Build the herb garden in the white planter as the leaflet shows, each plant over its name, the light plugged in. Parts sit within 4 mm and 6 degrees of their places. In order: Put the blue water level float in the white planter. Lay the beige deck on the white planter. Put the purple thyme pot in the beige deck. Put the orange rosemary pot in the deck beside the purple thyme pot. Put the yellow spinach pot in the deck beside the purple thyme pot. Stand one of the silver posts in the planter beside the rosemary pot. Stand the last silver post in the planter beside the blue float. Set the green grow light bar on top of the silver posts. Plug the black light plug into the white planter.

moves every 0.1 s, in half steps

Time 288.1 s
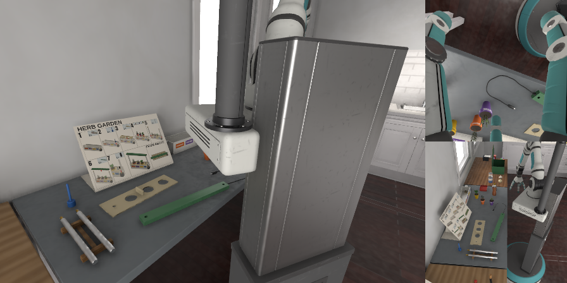C520 R588581496500600500406500465158t500410647i585472647m553573647r447573647l415472647e565432446

R500498498
R495490497t500504500i496501500m498497500r502497500l504501500
R489474494t500507500i493502500m496494500r504494500l507502500
R466470487t500510500i491503500m494492500r506492500l509503500
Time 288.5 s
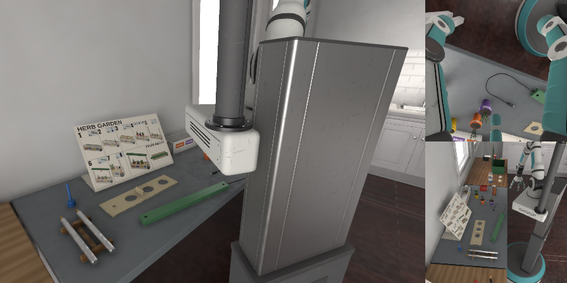C520 R586577495500600500406500465152t500416647i580474647m549568647r451568647l420474647e563431444

R438476479t500510500i491503500m494492500r506492500l509503500
R415486470t500508500i490503500m494492500r506492500l510503500
R404492468t500506500i490503500m494492500r506492500l510503500
R400498466t500505500i490504500m494491500r506491500l510504500
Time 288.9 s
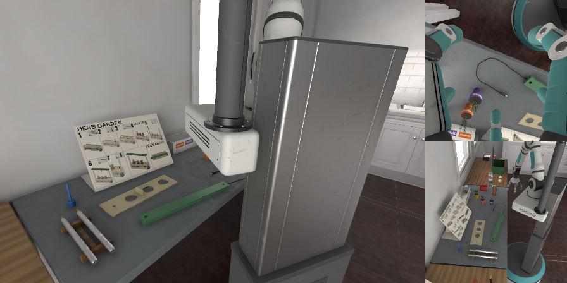C520 R567575490501600500406501465128t500427647i567478647m542558647r458558647l433478647e554425440

R400500466t500506500i490504500m494491500r506491500l510504500
R400502466t500507500i490504500m494491500r506491500l510504500
R400504466t500508500i490503500m493491500r507491500l510503500
R400504466t500508500i489503500m493491500r507491500l511503500
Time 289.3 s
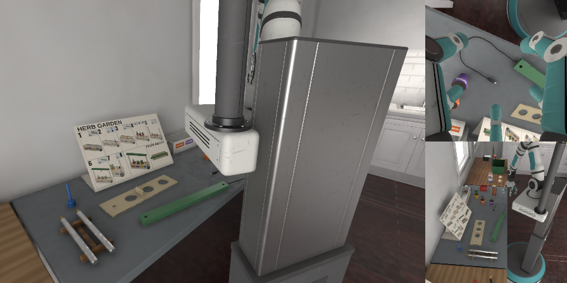C520 R545576483501600500406501465104t500435647i555482647m534547647r466547647l445482647e544422437

R400504466t500508500i489503500m493491500r507491500l511503500
R400504466t500508500i489504500m493491500r507491500l511504500
R400504468t500508500i489504500m493491500r507491500l511504500
R400506466t500509500i489504500m493491500r507491500l511504500
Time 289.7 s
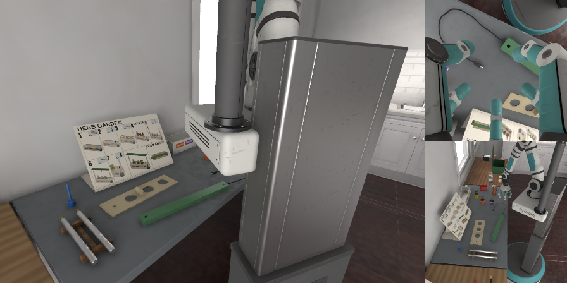C520 R522577476501600500406501465079t500446647i542486647m526536647r474536647l458486647e533421435

R400506468t500510500i489503500m493490500r507490500l511503500
R400506468t500511500i489503500m493490500r507490500l511503500
R400506468t500511499i494502499m497495499r503495499l506502499
R400506468t500511499i494502499m497495499r503495499l506502499
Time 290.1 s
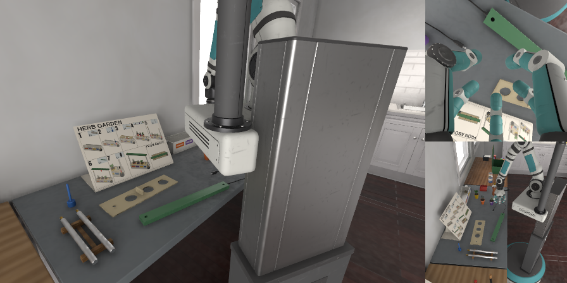C520 R503578469501600500406501465057t500458647i532490647m519527647r481527647l468490647e521422433

R400506468t500511500
R400506468t500503499i494502498m496495498r504495498l506502498
R400506468t500515494i477508489m486481489r514481489l523508489
R400508468t500502500i500500501m500501501r500501501l500500501
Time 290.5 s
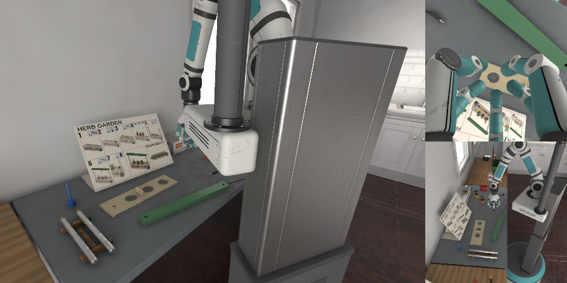C520 R477580462501600500406501465027t500473643i517495641m511515641r489515641l483494641e509425430

R400508468t500501502
R401506470t500501500i501500501m500500501r500500501l499500501
R403506470t500500501i505498502m503504502r497504502l495498502
R402508468t500499501
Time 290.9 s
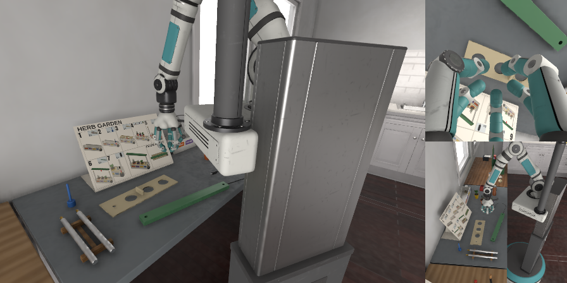C520 R455582455501600500406501465037t500472646i524492646m515521646r485521646l476492646e497430427

R402508466i506498502m504505502r496505502l494498502
R400508468
R402508468
R402506468
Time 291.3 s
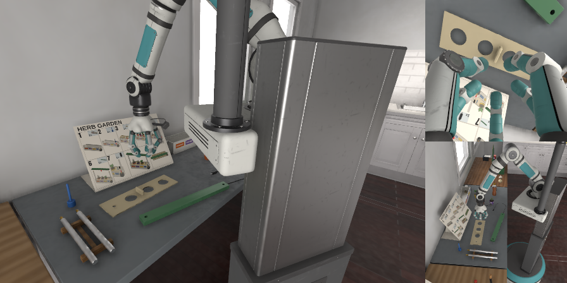C520 R433584448501600500406501465044t500470647i528491647m518524647r482524647l472491647e485437423

R402506468500500502500
R404508468
R404510468
R402510468
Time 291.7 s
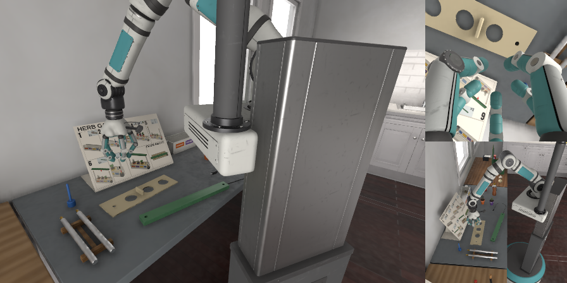C520 R410587441501600500406501465044t500470647i529491647m518524647r482524647l471491647e475446419

R402510466
R402510466
R404510468
R404512468
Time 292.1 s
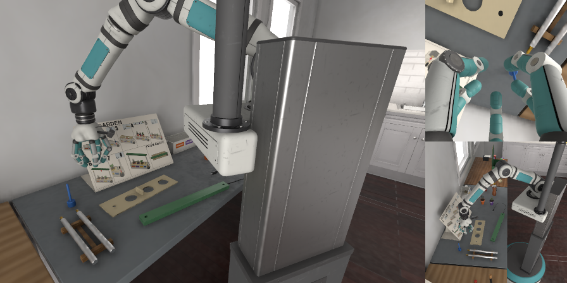C520 R391589435501600500406501465044t500470647i529491647m518524647r482524647l471491647e465459415

R404514468
R411520471
R421524473
R445528482
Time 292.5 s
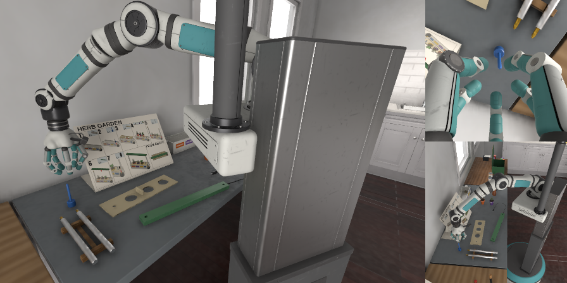C520 R370594429501600500406501465044t500470647i529491647m518524647r482524647l471491647e456478411

R472528490
R492520497
R500506498
hold
hold
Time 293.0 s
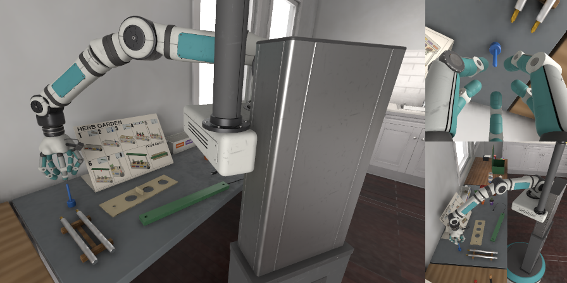C520 R366599428500600500406500465044t500470647i529491647m518524647r482524647l471491647e454486411

hold
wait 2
R506496499
hold
hold
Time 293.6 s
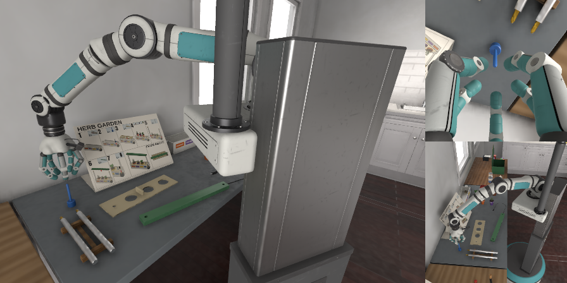C520 R367599428500600500406500465044t500470647i529491647m518524647r482524647l471491647e454485411

hold
R502510500t500504500i496501500m498497500r503497500l504501500
R502526502t500505500i495502500m497495500r503495500l505502500
R502540502t500505500i495502500m497495500r503495500l505502500
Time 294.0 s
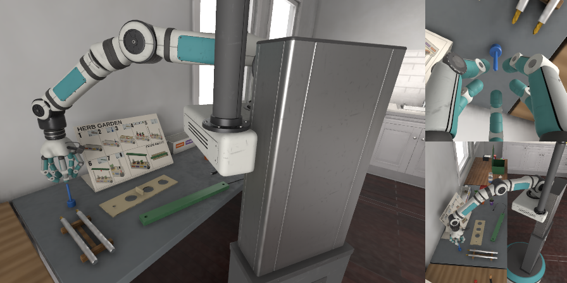C520 R366603428500600500406500465037t500474647i525492647m516521647r484521647l475492647e454488411

R502542502t500505500i494502500m496495500r503495500l506502500
R502538502t500505500i494502500m496495500r504495500l506502500
R502532500t500505500i494502500m496495500r504495500l506502500
R504528499t500505500i494502500m496495500r504495500l506502500
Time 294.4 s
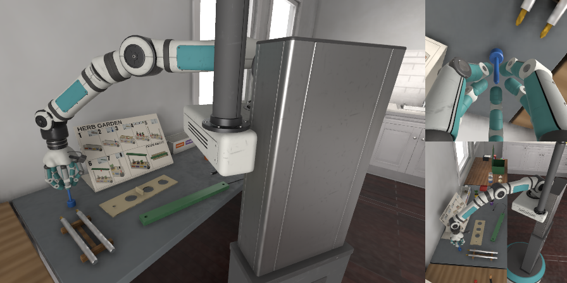C520 R366612428500600500406500465023t500480647i519494647m512516647r488516647l481494647e453497411

R504522497t500505500i494502499m496495499r504495499l506502499
R504512499t500505500i494502499m496495499r504495499l506502499
Rt500505500i494502500m496495500r504495500l506502500
Rt500505500i495501500m497496500r503496500l505501500
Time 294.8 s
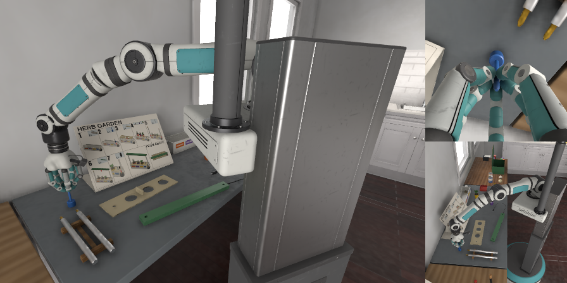C520 R366614429500600500406500465010t500486647i512496647m507510647r493510647l488496647e453500411

Rt500505500i495502500m497495500r503495500l505502500
Rt500506500i494502500m496494500r504494500l506502500
Rt500506499i492502501m495493501r505493501l508502501
R504498497t500504497i494502496m496495496r504495496l506502496
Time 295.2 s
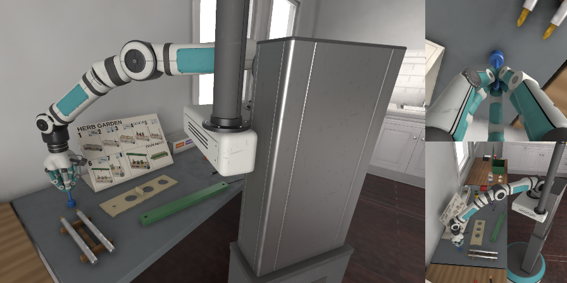C520 R366614428500600500406500465004t500489648i510497650m506508651r494508651l490497650e453500411

Rt500508494i487504490m492489489r508489489l513504490
Rt500513491i480506484m488483483r512484483l519507484
Rt500513492i480507485r512484485l519507485
hold
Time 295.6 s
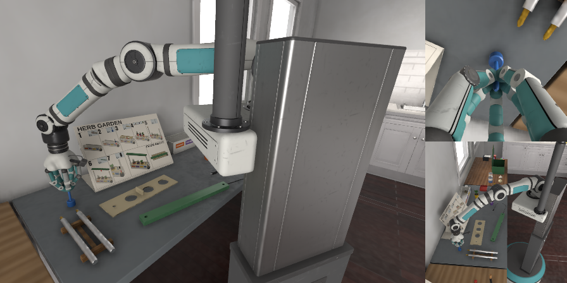C520 R366614428500600500406500465002t500491646i509497647m505507647r495507647l491497647e453500411

Ri481506487m488484487r512484487l519506487
R504494499
R508486499
R514474496
